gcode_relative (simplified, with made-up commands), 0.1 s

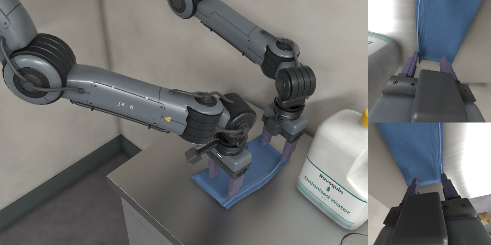R 401 73 867, 0 0 -100, 99 -17 0, 58. L 431 253 867, 0 0 -100, -98 18 0, 58. Base. Camera 671 -366 1521, -50 54 -68, 73 69 2

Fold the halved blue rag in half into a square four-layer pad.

T1 G91 G1 X-1.4 Y-10.3 Z10.1
T2 G91 G1 X-0.6 Y1.6 Z3.9 A-0.3 B0.4 C6.4 S53.4
